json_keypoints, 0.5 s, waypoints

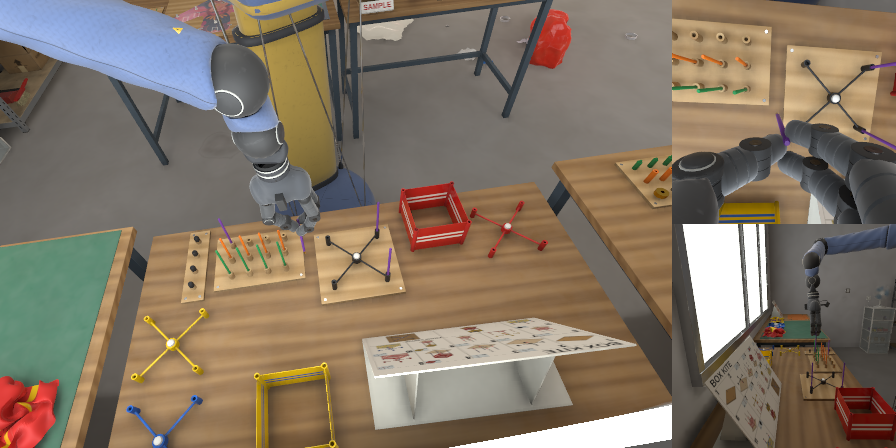R 653 -361 256, -3 10 -99, 42 90 8, 0, tips 0 -9 176, 15 10 178, -15 5 177. Base. Camera 1110 -499 869, -53 27 -80, 53 85 -7
{"arm": {"points": [656.2, -372.8, 375.7, 648.7, -369.8, 255.6, 657.1, -351.7, 257.2], "thumb": [0.0, -9.1, 176.0], "index": [15.2, 10.0, 178.1], "middle": [-15.2, 5.3, 177.0]}, "base": [0.0, 0.0, 0.000]}

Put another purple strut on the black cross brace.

{"arm": {"points": [723.1, -340.4, 312.3, 715.7, -336.6, 192.1, 723.9, -318.5, 193.9], "thumb": [0.0, -5.6, 174.3], "index": [15.2, 6.2, 176.3], "middle": [-15.2, 4.6, 176.3]}, "base": [-0.2, 0.2, 0.000]}
